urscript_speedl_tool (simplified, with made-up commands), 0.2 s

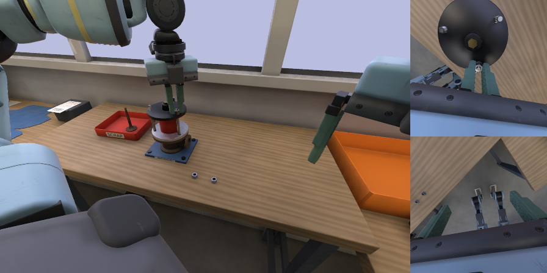R 196 151 128, 0 100 0, 70 0 -71, 110. L -76 192 397, 0 100 1, 93 0 37, 12. Camera 358, 0 58 81, 100 0 0

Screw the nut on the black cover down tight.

right: speedl(in_tool([0.000, 0.000, 0.000, 0.00, 0.00, 0.00]), a=5)
right: rq_move(0)
left: speedl(in_tool([0.000, 0.000, 0.000, 0.03, -0.03, 2.25]), a=5)
left: rq_move(255)
